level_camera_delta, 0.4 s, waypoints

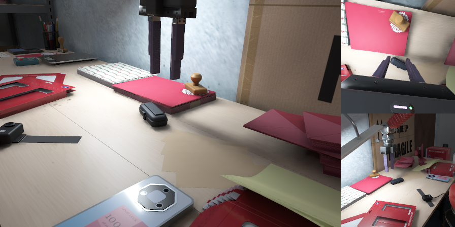R -10 138 602, -1 100 0, 70 1 -71, 56. Camera 239, 1 38 93, 100 -3 0

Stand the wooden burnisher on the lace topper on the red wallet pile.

done
